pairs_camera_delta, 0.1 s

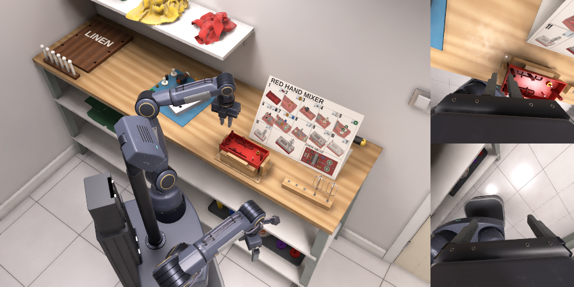R 121 362 1514, 2 62 79, 29 75 -59, 110. L 46 -87 1764, 3 62 79, 92 29 -26, 22. Base. Camera 1484, -2 -62 -79

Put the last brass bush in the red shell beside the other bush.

R: position x=+0 y=+0 z=+0 rotation rx=+0.0 ry=+0.1 rz=-0.1 | L: position x=-47 y=-30 z=+23 rotation rx=+0.0 ry=+0.9 rz=+1.2 grip=+1 | base forward=+0 left=+0 turn_left=+0.0
